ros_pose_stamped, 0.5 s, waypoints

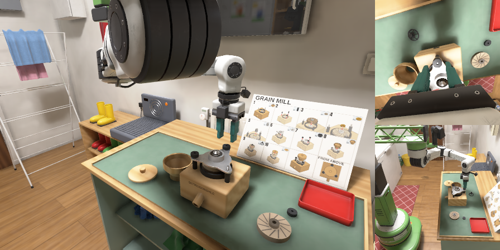R 736 95 205, 0 0 -100, -4 -100 0, 40. Camera 149 -194 516, 73 57 -38, 61 -79 -3
pose: {position: {x: 0.7362, y: 0.0954, z: 0.2051}, orientation: {x: 1.000, y: -0.022, z: 0.000, w: 0.002}}
gripper: {position: 0.0401}

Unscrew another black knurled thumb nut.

pose: {position: {x: 0.7371, y: 0.0945, z: 0.1695}, orientation: {x: 1.000, y: -0.025, z: -0.001, w: 0.001}}
gripper: {position: 0.0181}
